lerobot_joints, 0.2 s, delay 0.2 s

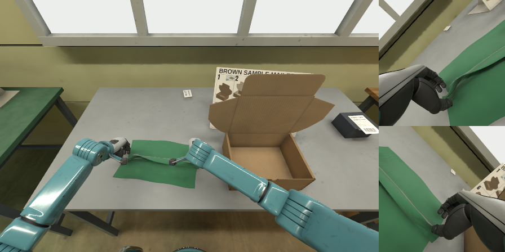R joints 34 7 -59 83 -2 -75 60, 482 -19 860, 0 -1 -100, 100 -2 0, 30, tips 15 24 124, 21 70 125, 4 68 125. L joints 13 28 -19 97 17 -62 22, 484 273 860, -1 0 -100, -100 2 1, 30, tips 15 -25 124, 21 -71 126, 4 -69 125. Torso joints 411. Base. Head 0 48. Camera 116 0 1466, 67 0 -74, 0 -100 0
{"right_j1.pos": 34.1, "right_j2.pos": 7.3, "right_j3.pos": -58.6, "right_j4.pos": 83.3, "right_j5.pos": -2.4, "right_j6.pos": -74.7, "right_j7.pos": 60.2, "right_grip.pos": 31, "right_thumb_x.pos": 14.9, "right_thumb_y.pos": 24.3, "right_thumb_z.pos": 124.3, "right_index_x.pos": 21.1, "right_index_y.pos": 69.7, "right_index_z.pos": 124.8, "right_middle_x.pos": 4.1, "right_middle_y.pos": 68.4, "right_middle_z.pos": 124.8, "left_j1.pos": 13.2, "left_j2.pos": 28.2, "left_j3.pos": -19.5, "left_j4.pos": 96.9, "left_j5.pos": 17.1, "left_j6.pos": -61.9, "left_j7.pos": 22.2, "left_grip.pos": 32, "left_thumb_x.pos": 15.5, "left_thumb_y.pos": -24.5, "left_thumb_z.pos": 124.1, "left_index_x.pos": 21.3, "left_index_y.pos": -70.8, "left_index_z.pos": 125.5, "left_middle_x.pos": 4.1, "left_middle_y.pos": -68.8, "left_middle_z.pos": 125.2, "t1.pos": 411.1, "forward.pos": 0.0, "left.pos": 0.0, "turn_left.pos": 0.0, "pan.pos": 0.1, "tilt.pos": 48.1}

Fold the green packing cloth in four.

{"right_j1.pos": 33.9, "right_j2.pos": 7.2, "right_j3.pos": -58.8, "right_j4.pos": 82.6, "right_j5.pos": -2.6, "right_j6.pos": -74.0, "right_j7.pos": 60.4, "right_grip.pos": 30, "right_thumb_x.pos": 14.8, "right_thumb_y.pos": 24.1, "right_thumb_z.pos": 124.8, "right_index_x.pos": 21.2, "right_index_y.pos": 69.1, "right_index_z.pos": 125.1, "right_middle_x.pos": 4.0, "right_middle_y.pos": 69.6, "right_middle_z.pos": 124.7, "left_j1.pos": 13.2, "left_j2.pos": 28.0, "left_j3.pos": -19.6, "left_j4.pos": 96.2, "left_j5.pos": 16.9, "left_j6.pos": -61.2, "left_j7.pos": 22.1, "left_grip.pos": 31, "left_thumb_x.pos": 15.2, "left_thumb_y.pos": -24.0, "left_thumb_z.pos": 124.8, "left_index_x.pos": 21.3, "left_index_y.pos": -68.8, "left_index_z.pos": 125.5, "left_middle_x.pos": 4.1, "left_middle_y.pos": -69.4, "left_middle_z.pos": 125.4, "t1.pos": 411.1, "forward.pos": -0.1, "left.pos": -0.2, "turn_left.pos": 0.0, "pan.pos": 0.1, "tilt.pos": 48.1}
